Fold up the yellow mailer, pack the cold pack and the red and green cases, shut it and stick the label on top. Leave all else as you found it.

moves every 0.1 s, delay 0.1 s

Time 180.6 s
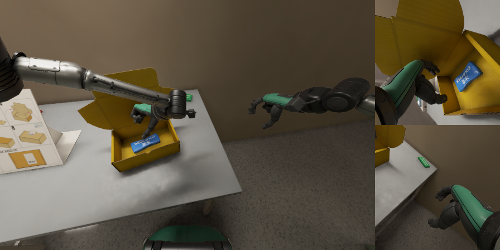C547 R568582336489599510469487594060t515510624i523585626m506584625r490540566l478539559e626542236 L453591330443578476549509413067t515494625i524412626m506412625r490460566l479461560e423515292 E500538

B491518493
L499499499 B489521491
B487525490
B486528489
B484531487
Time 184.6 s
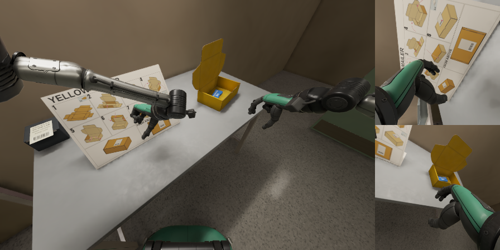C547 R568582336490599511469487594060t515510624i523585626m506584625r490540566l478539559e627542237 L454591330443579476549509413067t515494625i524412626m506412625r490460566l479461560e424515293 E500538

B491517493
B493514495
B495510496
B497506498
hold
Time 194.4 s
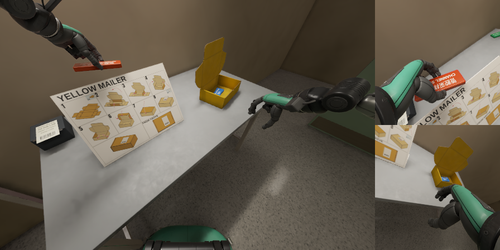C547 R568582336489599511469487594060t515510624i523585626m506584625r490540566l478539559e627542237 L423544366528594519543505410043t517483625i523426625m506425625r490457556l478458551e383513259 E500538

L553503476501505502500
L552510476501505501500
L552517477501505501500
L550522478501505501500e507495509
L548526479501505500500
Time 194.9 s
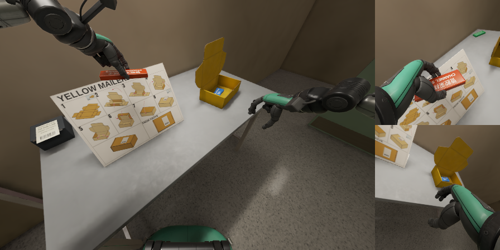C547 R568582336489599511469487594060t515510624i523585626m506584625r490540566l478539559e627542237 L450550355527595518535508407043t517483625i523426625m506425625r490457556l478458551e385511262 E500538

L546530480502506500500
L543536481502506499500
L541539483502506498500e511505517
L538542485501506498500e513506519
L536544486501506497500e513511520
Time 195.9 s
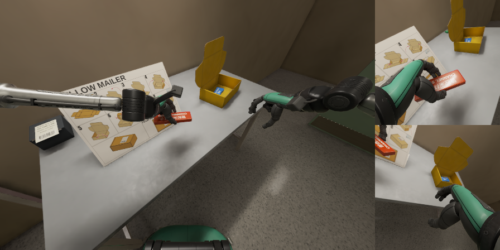C547 R568581336489599511469487594060t515510624i523585626m506584625r490540566l478539559e627542236 L485587341536592517517512402043t517483625i523426625m506426625r490457556l478458551e396520278 E500538

hold
hold
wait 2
L499499500
hold
L499499500
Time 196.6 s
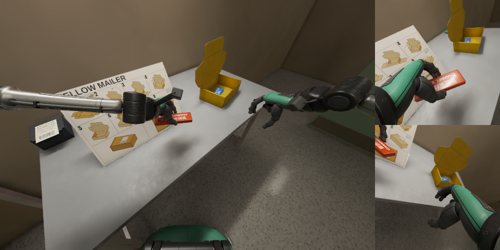C547 R568581336489599511469487594060t515510624i523585626m506584625r490540566l478539559e627542236 L485587341537591518517512402043t517483625i523426625m506426625r490457556l478458551e395520278 E500538

hold
hold
hold
B500498502
B500494505
B501489509
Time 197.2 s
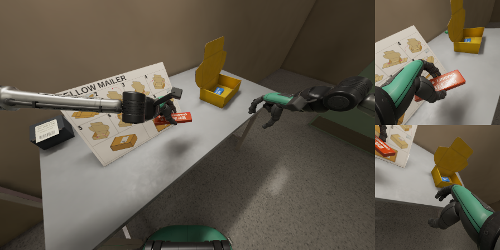C547 R568581336490599511469487594060t515510624i523585626m506584625r490540566l478539559e627542236 L485587341537591518517512402043t517483625i523426625m506426625r490457556l478458551e396520278 E500538

B501484512
B501480516
B501476519
B502472523
B503467526
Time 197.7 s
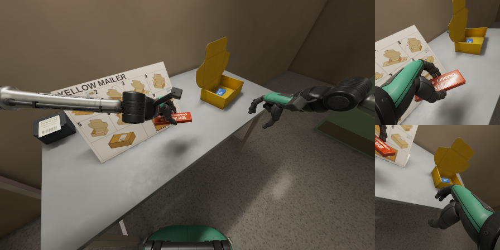C547 R568581336490599511469487594060t515510624i523585626m506584625r490540566l478539559e627542237 L485587341537591518517512402043t517483625i523426625m506426625r490457556l478458551e396520278 E500538

B503464530
B503460532
B503456535
L500499499 B504452538
B504450541
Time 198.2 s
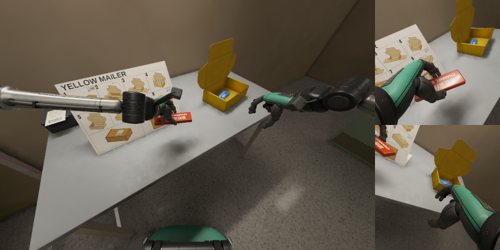C547 R568581336490599511469487594060t515510624i523585626m506584625r490540566l478539559e627542237 L485587341537591518517512402043t517483625i523426625m506426625r490457556l478458551e396520278 E500538

B505447544
B505444546
B506441548
B506438550
B506436552
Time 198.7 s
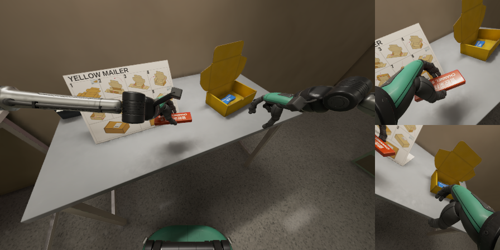C547 R568581336490599511469487594060t515510624i523585626m506584625r490540566l478539559e627542237 L485587341537591518517512402043t517483625i523426625m506426625r490457556l478458551e396520278 E500538

B506434553
B506433554
B507431556
B507430557
B508429558
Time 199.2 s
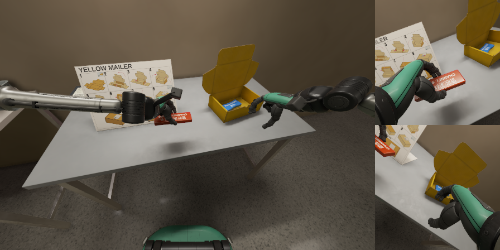C547 R568581336490599511469487594060t515510624i523585626m506584625r490540566l478539559e627542237 L485587341537591518517512402043t517483625i523426625m506426625r490457556l478458551e395520278 E500538

B507429558
B507428559
B507428558
B508428558
B507429558
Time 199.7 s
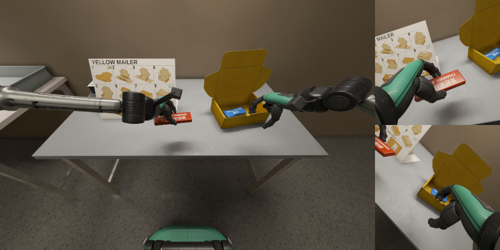C547 R568581336489599511469487594060t515510624i523585626m506584625r490540566l478539559e627542237 L484586341537591518517512402043t517483625i523426625m506426625r490457556l478458551e395520278 E500538

B507430558
B507431557
B507432555
B506433554
B506435552
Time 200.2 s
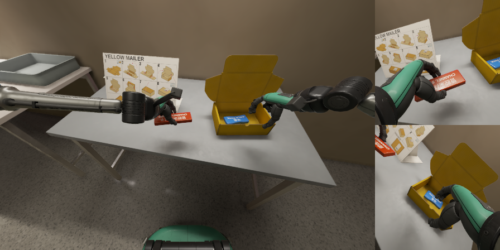C547 R568581336489599511469487594060t515510624i523585626m506584625r490540566l478539559e627542237 L484587341537591518517512402043t517483625i523426625m506426625r490457556l478458551e395520278 E500538

B506437551
B506440549
B505443547
Lt500482497i500508499m499509497 B505445544
B504448542
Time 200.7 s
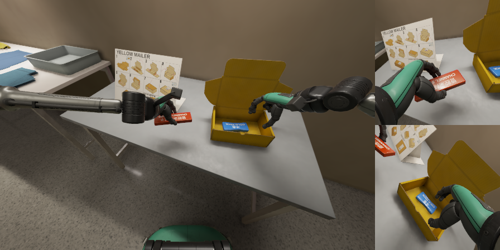C547 R568581336489599511469487594060t515510624i523585626m506584625r490540566l478539559e627542236 L484587341537591518517512402043t517483625i524426625m506426625r490457556l478458551e395520278 E500538

B504451540
B504455537
B503458534
B503462531
B502466528
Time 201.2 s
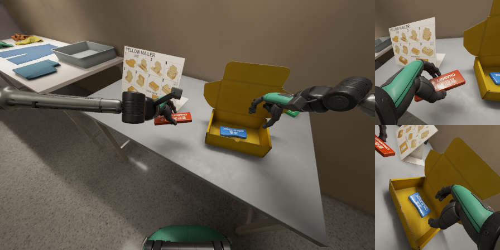C547 R568581336489599510469487594060t515510624i523585626m506584625r490540566l478539559e626542236 L484587341537591518517512402043t517483625i524426625m506426625r490457556l478458551e395520278 E500538

B502470524
B502474521
B502478517
B501483514
B500487510
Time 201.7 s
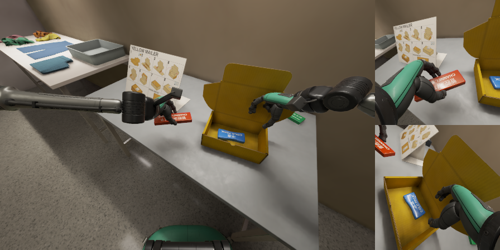C547 R568581336489599510469487594060t515510624i523585626m506584625r490540566l478539559e626542236 L484587341537591518517512402043t517483625i524426625m506426625r490457556l478458551e395520278 E500538

B500492507
hold
hold
hold
R514503488501506500500t500495500i500504500m500505500 L517501500500504500500
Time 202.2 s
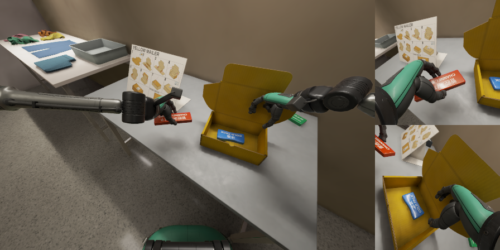C547 R568581336489599511469487594060t515510624i523585626m506584625r490540566l478539559e627542236 L485587341537591518517512402043t517483625i524426625m506426625r490457556l478458551e396520278 E500538

R529507475501512501500t500491500i500509500m500509500e503426466 L536502499500509500500
R541511467502516502500e495415459 L548502499500512500500
R545513468502518503500 L550502499500512500500
R549514472502519503500 L552503499500513500500e535498521
R550517478502520504500 L553503500500513499500e539499520
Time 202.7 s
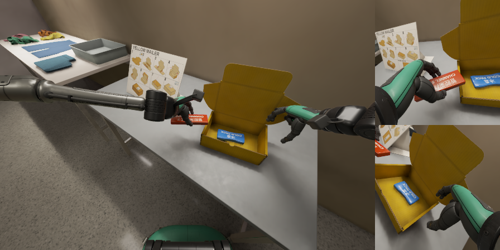C547 R588586322490598517496483598077t515501624i523593626m507593625r490540566l478539559e624510219 L507588341539592510498512401043t517483625i524426625m506426625r490457556l478458551e410521288 E500538

R551520487502520505500 L553503500500513500500e537499517
R551523496501519506500 L554504499500513500500e539505516
R550523509500518507500 L554503500500514500500e539504513
R548523520500518508500 L553503500500514499500e541504511
R546520530501517508500 L552503500500513499500e541503508
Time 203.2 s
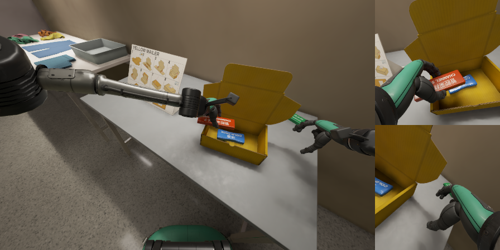C547 R613597323485596523530482594078t515501624i523594626m507593625r490540566l478539559e625515215 L534590340540591500475511404043t517483625i524426625m506426625r490457556l478458551e430521296 E500538

R542518536501517508500 L552504500500513500500e544504506
R539515542501517508500 L540502500500510500500e534503503
R536512546501516508500 L520500500e517502501
R534507548502517508500 Le503501500
R533503548503518507500 L498499501501500499500
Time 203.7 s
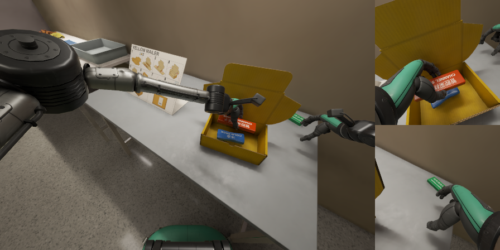C547 R632605343478593530558487581078t515501624i523594626m507593625r490540566l478539559e628533230 L550591340540592495462511408043t517483625i524426625m506426625r490457556l478458551e443522297 E500538

R532500546503518507500
R532498544504518507500
R531495541505519507500
R529493537505519507500
R521493526503515505500
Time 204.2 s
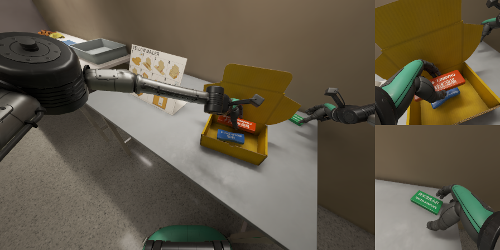C547 R648604365478587543581492558078t515501624i523594626m507593625r490540566l478539559e622549247 L549591340540591495462512408043t517483625i524426625m506426625r490457556l478458551e443523297 E500538

R510496513
L500499499
hold
hold
Li499509498
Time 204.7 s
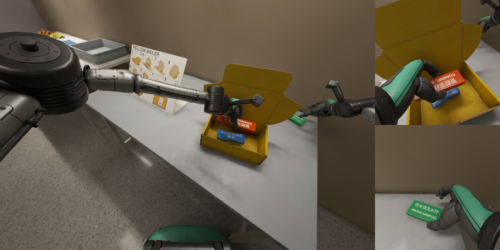C547 R651603368479587545585493552078t515501624i523594626m507593625r490540566l478539559e621551251 L550591340541591495462512408043t517483625i524426625m506426625r490457556l478458551e443523297 E500538

L500503501500499500500
L500517503500496500500
L500532505500494500500
L501539504e509527502
L500536503500498499500e507523501
L500528501
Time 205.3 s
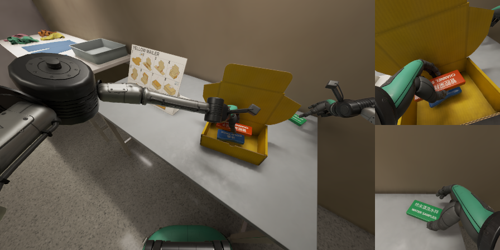C547 R651603368479587545585493552078t515501624i523594626m507593625r490540566l478539559e621551251 L550604342541591497467512406043t517484625i524426625m506426625r490457556l478458551e446533298 E500538

L500520499
L500510499
hold
hold
hold
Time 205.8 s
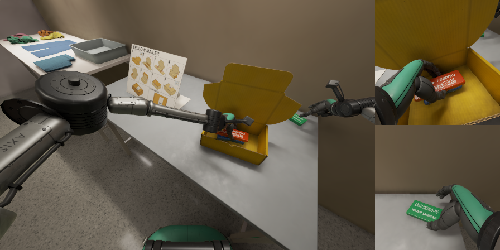C547 R651602368479587545585493552078t515501624i523594626m507593625r490540566l478539559e621551251 L550611342541591497468512406043t517484625i524426625m506426625r490457556l478458551e447537298 E500538

L500500500
L500502500
L500505500
L499506500
L499506500
L500505500
L500499500
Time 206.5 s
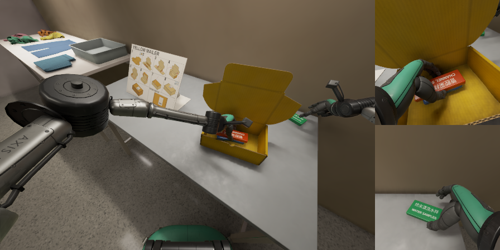C547 R651602368479587545585493552078t515501624i523594626m507593625r490540566l478539559e621551251 L550613342542591497468512406043t517483625i524426625m506426625r490457556l478458551e447539298 E500538

hold
L500499500
hold
hold
hold
Lt499491499i499504499m500504499
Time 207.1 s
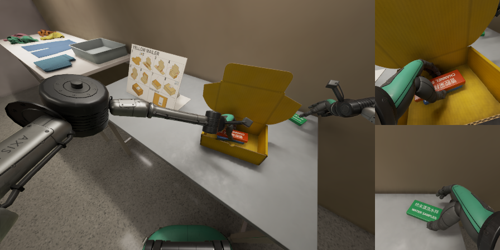C547 R651602368479587545585493552078t515501624i523594626m507593625r490540566l478539559e621551251 L550613342541591497468512406043t517484625i524426625m506426625r490457556l478458551e447538298 E500538

Lt500501500i500501500m500501500
Li500499500m500499500
Lt500501500i500498500m500498500
Lt500501500i500497500m500497500
Lt500502500i500497500m500497500
Lt499504500i500495500m500495500r500502503l500501503
Lt499502500r500501503
Lt498501500r500502507l501502506
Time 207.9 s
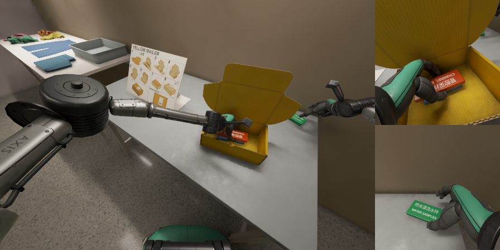C547 R651602368479587545585493552078t515501624i523594626m507593625r490540566l478539559e621551251 L550613342541591497468512406053t517488625i524420625m506420625r490458557l478459552e447538298 E500538

Lr500501504l500501503
Ll500500503
Lr500500502l500500502
Lt500499500
Lr500500502
Lr500500502l500500501
hold
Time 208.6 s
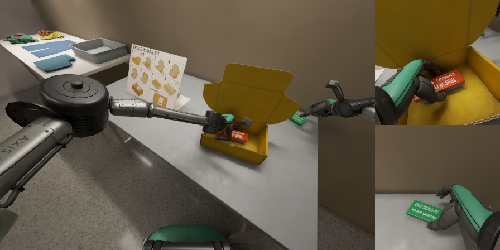C547 R651602368479587545585493552078t515501624i523594626m507593625r490540566l478539559e621551251 L550613342541591497468512406054t515488625i524419625m506419625r490459565l478460559e447538298 E500538

hold
L500499499r500501501l501501501
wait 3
R497513507t500504500i500496500m500496500
R493526514501501499500t500506500m500495500
R491532517t500506500i500496500
R493528514t500504500i500496500m500496500
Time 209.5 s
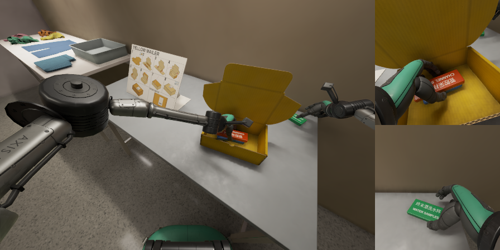C547 R649609372480586546585492552070t515505624i523590626m506589625r490540566l478539559e617556256 L550612342541591497468512406054t515488625i524419625m506419625r490460566l479461559e447538298 E500538

R495525512t500501500i500501500m500499500
R496522510t500510500i500496500m500495499r500500499l501500499
R497513506t500501500i500499500m500499500r501500500l501500500
R498511502t499508500i500497500m500497500r500500499 L500501500
Rt497498500m500501500r500500501l500500501
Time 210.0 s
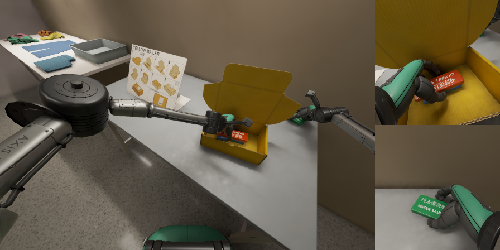C547 R648617377479586547585492552062t518509624i523587626m506585625r490540566l479539559e612560263 L550612342541591498468512406054t515488625i524419625m506419625r490460566l479461559e447538299 E500538

hold
Rt495497501
R499509501t496500501i500498500m500500501
R499505501t496505500i500499500m500498500r500500499
R499501501t497511499i500496500m500494500r500500497l500500498
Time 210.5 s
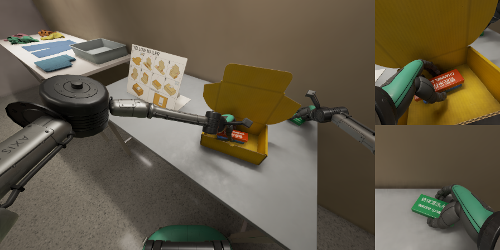C547 R648617377479586546585493552061t518509625i523585626m507585625r490540566l479539560e612560263 L550612342541591497468512406054t515488625i524419625m506419625r490460566l479461559e447539298 E500538

R500500501t498517498i500494500m499491499l501500497
Rt499518498i500492500m499492499r500500497
Rt499518497i500491499m500491498r500500497l501501497
Rm500490498r500500497
Rr500500497l500500498
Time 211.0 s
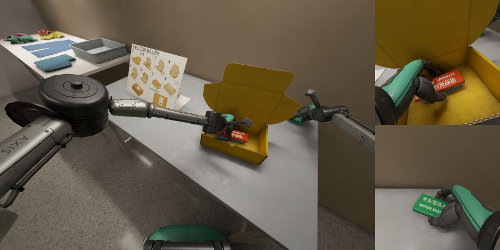C547 R647617377480586546585492552054t517514624i524583626m506582625r490540562l479540556e612559262 L550612342541591497468512406054t515488625i524419625m506419625r490460566l479461559e447538298 E500538

Rt499517498r500500497l500500498
R501498498 L500497500t500501499i500498500m501499500
R503486491r500501497l500501498 L500480499
R504474482 L499461498t500501500e493472501
R500468471501499500500t501518498l500501498 L495451497m500499500e490465500
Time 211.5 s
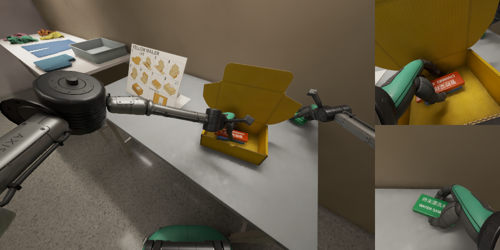C547 R648612373480586546585492551054t516513624i524582625m506582625r490541558l479541553e616557256 L550605341541591497468512406056t515489624i524417625m507418625r490460566l479461559e445533297 E500538

R493474462500498499500 L489454497500500501500t500497500i500503500m500503500e486466498
R486479455500497499500t502518498i499492500r499501499 L478462500500499502500t500495500i500506500m500505500e477472496
R480484451499496499500 L466472503500497503500t500495500e472477495
R476487449499496500500 L456479505500496503500t500495500i500505500m500505500e464478492
R473487449499495500500r500501499l500501499 L451482505501496503500i500504500m500504500e463480490
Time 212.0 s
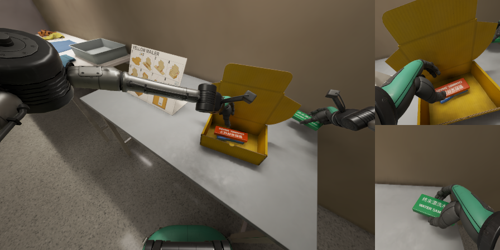C547 R641602352480587545583490555054t517513625i523583626m506582625r490542557l478541552e627539234 L537587342539592499471512405046t515484624i524423625m507423625r490460566l479461559e433519296 E500538

R471486450499495499500 L450482506501496503500i500501500m500501500e460483487
R470486451499494499500e497452466 L450482506500496503500t500493499i500504500m500504499r500500498l500500499e462485484
R468485453500493500500 L450482506500497503500t499500500i500500501m500501500r500499500l500500501e462485483
R466486455500493500500 L450484505500497504500t500494499i500503500m500504499r500500499l500500499e465487481
R461485461500491499500 L450482506500496504500t500502501i500499500m500499501r500500501l500500501e467487479
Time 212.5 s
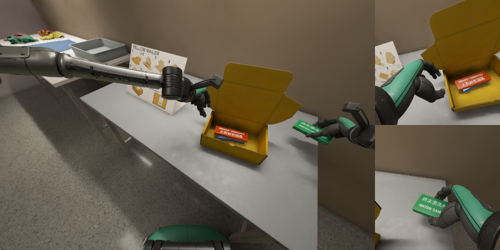C547 R626595328478587543577488563054t517513625i523583626m506582625r490542556l478542551e626516217 L511579345534594503477511403038t515479624i524426626m507427625r490460565l479461559e414512288 E500538

R456485467500490499500 L450483506500496504500e468490478
R450487478500488499500 L449485506500496503500i500499500e468493476
R447486491500487500500 L450482507500496503500t500501500e470493475
R445491503500487500500t502518497i499492499r500501500 L450484506500496504500e472496475
R447492513501487500500 L454483506500497503500e475498476
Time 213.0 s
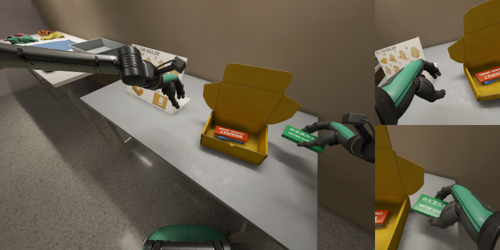C547 R601589319472588539563487577054t517513625i523583626m506582625r490542556l478542551e623509211 L486570348529596506483511402040t515481625i524426625m507426626r490460566l478461560e398508276 E500538

R448495522501487501500 L470490504500498502500
R450497526500488501500
R451500528500489502500 L500500500
R452501529500489502500
R450502527499490502500
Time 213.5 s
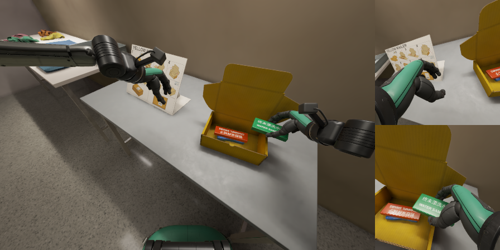C547 R575588331462587532546488588054t518513624i523583625m506582625r490543556l478542551e628526226 L478567349527596506485511402040t515481624i524426625m507426626r490460566l478461560e394508272 E500538

R449502525499490502500
R448503522498491503500
R450503518498491503500
R467502510
R487500503
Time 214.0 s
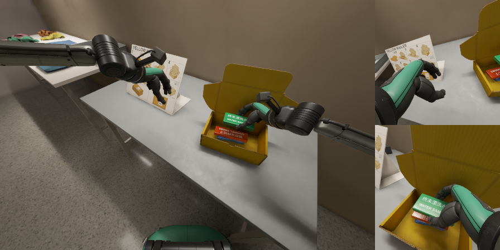C547 R551590341455586522532492594054t518513624i523583625m506582625r490543556l478542551e623552244 L478567349527596506485511402040t515481624i524426625m507426626r490460566l478461560e394508271 E500538

hold
hold
hold
hold
hold
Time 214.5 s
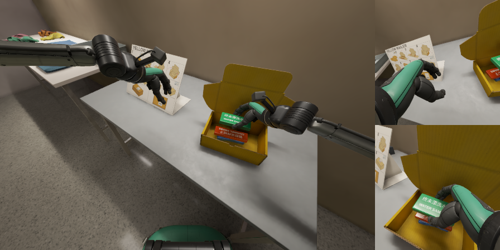C547 R550590341455586523532492594054t518513624i523583625m506582625r490543556l478542551e623552244 L478567349527596506485511402040t515481624i524426625m507426626r490460566l478461560e394508272 E500538

R500500500
hold
Rt499518498
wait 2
R501513499500497500500
R502527498500494500500
